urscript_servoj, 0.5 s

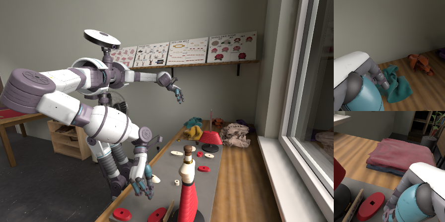R joints 93 80 -122 117 -144 84 -9, 473 -592 884, 37 -10 -92, -31 -95 -2, 0, tips 21 50 154, 25 66 155, 9 55 87. L joints 91 55 -86 133 47 -115 154, 572 244 1124, 38 -9 -92, -24 -97 0, 43, tips 22 -14 153, 22 -101 155, 9 -54 93. Torso joints 554. Base. Camera 639 -1113 1378, -14 96 -25, 99 14 -4
servoj([1.6260, 1.4042, -2.1217, 2.0445, -2.5216, 1.4712, -0.1543]) # right
rq_move(255) # right
set_thumb([0.021, 0.050, 0.154]) # right
set_index([0.025, 0.066, 0.155]) # right
set_middle([0.009, 0.055, 0.087]) # right
servoj([1.5839, 0.9562, -1.5087, 2.3274, 0.8136, -2.0031, 2.6791]) # left
rq_move(162) # left
set_thumb([0.022, -0.014, 0.153]) # left
set_index([0.022, -0.101, 0.155]) # left
set_middle([0.009, -0.054, 0.093]) # left
set_torso([0.554])
set_base([0.000, 0.000, 0.0000])

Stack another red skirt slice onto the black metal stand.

servoj([1.5929, 1.2809, -2.0661, 1.8334, -2.3216, 1.5075, -0.0277]) # right
rq_move(254) # right
set_thumb([0.021, 0.052, 0.153]) # right
set_index([0.026, 0.066, 0.155]) # right
set_middle([0.009, 0.054, 0.091]) # right
servoj([1.5840, 0.9568, -1.5083, 2.3287, 0.8138, -2.0034, 2.6795]) # left
rq_move(163) # left
set_middle([0.009, -0.055, 0.092]) # left
set_base([0.000, 0.000, 0.0002])
